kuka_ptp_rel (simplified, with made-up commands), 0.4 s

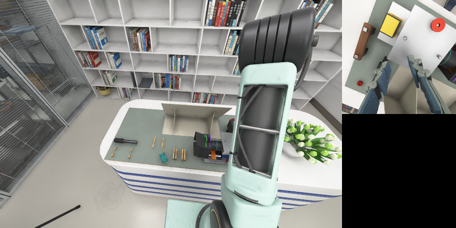R joints -5 34 -36 108 29 44 90, 475 -192 213, 6 -2 -100, -68 73 -5, 39. Torso joints 385. Base. Camera 0 144 788, 69 7 -72, 11 -99 0

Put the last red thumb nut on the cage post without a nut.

PTP_REL {A1 8.07, A2 8.61, A3 7.72, A4 -18.45, A5 -2.95, A6 5.06, A7 -18.99}
